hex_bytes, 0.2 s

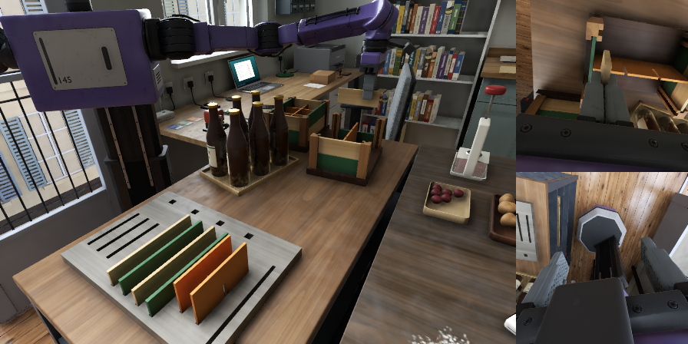R -672 33 544, 0 100 0, -97 0 22, 94. L 322 249 908, -1 100 -1, -52 -1 -85, 6. Base. Camera 446, -2 48 88, 100 4 0

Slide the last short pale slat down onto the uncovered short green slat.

80080080080080080000080D7898BD8028157C2FFF800800800
